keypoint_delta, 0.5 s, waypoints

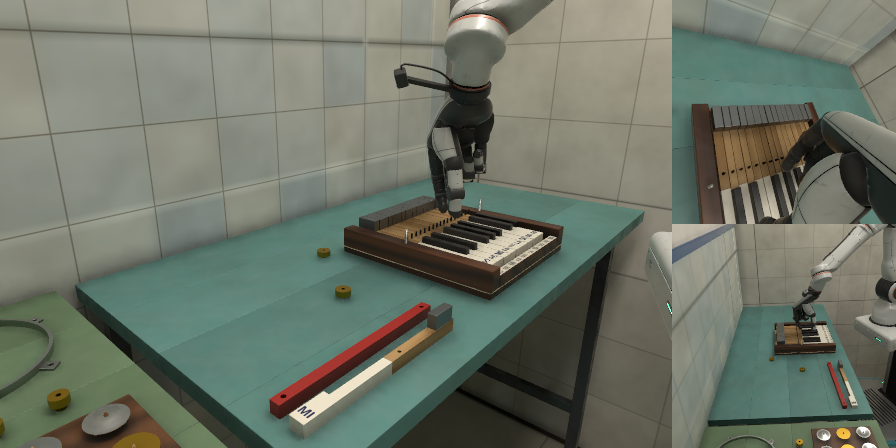R 199 238 824, 5 97 -22, 1 22 98, 44, tips 21 22 177, 22 112 178, 9 61 105, -14 57 94, -30 55 84. Base. Camera 350, 0 31 95, 100 1 0

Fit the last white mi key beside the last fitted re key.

R483500324464528598512476598i500500500m500500500r500500500l500500500 B500500500
